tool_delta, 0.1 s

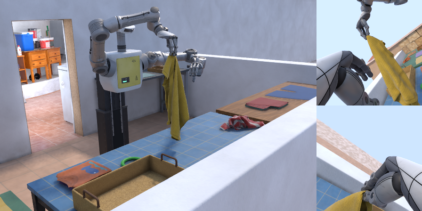R 84 216 1810, 17 97 -20, 62 -26 -74, 0, tips 17 40 135, 26 54 136, 9 55 137, -11 51 132. L 219 408 2058, -21 71 -67, 20 70 68, 50, tips 13 -18 134, 25 -84 135, 7 -84 135, -11 -84 132. Base. Camera 810, -1 28 96, 100 3 0

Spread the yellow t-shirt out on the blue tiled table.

R498500500t506541479i493477488m495485492 L500500500500500500499t500500500i500500500m500500500r500500500 B500500500
